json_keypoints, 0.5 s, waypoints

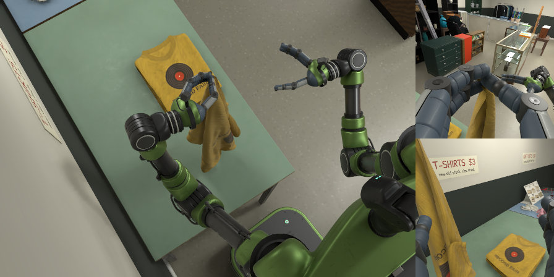R 551 -214 1375, 72 69 2, 69 -72 -1, 126, tips 0 -75 146, 12 74 147, -12 74 147. L 573 65 1604, 42 -90 -15, -91 -42 1, 0, tips 0 4 145, 12 -3 146, -12 -7 147. Base. Camera 155 356 2715, 24 -16 -96, -59 -81 -1
{"right": {"points": [464.5, -297.0, 1372.0, 500.8, -161.4, 1375.7, 601.8, -267.0, 1374.2], "thumb": [0.0, -74.9, 145.6], "index": [11.5, 73.7, 146.7], "middle": [-11.5, 73.7, 146.7]}, "left": {"points": [522.9, 172.0, 1622.4, 564.1, 60.4, 1604.2, 582.2, 68.9, 1604.1], "thumb": [0.0, 4.0, 144.6], "index": [11.5, -2.9, 145.7], "middle": [-11.5, -6.8, 147.1]}, "base": [0.0, 0.0, 0.000]}

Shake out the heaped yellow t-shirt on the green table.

{"right": {"points": [483.4, -258.3, 1306.4, 506.6, -119.7, 1307.3, 617.1, -215.3, 1307.3], "thumb": [0.0, -74.8, 145.6]}, "left": {"points": [531.2, 210.3, 1620.9, 543.8, 90.5, 1619.8, 563.9, 94.4, 1619.6], "thumb": [0.0, -17.7, 131.5], "index": [11.5, 12.9, 137.2], "middle": [-11.5, 12.6, 136.6]}}
